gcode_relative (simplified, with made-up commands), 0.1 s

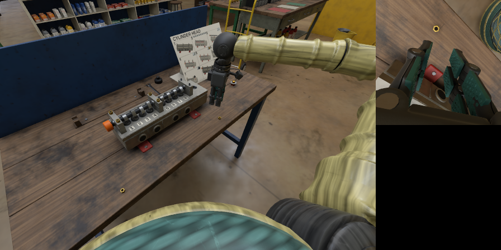R 610 -372 126, 1 0 -100, -71 71 0, 30. Base. Camera 124 -32 571, 63 -26 -73, -38 -92 0

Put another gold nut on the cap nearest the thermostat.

G91 G1 X-2.8 Y-7.7 Z-18.8 A0.0 B0.1 C3.1 S30.0
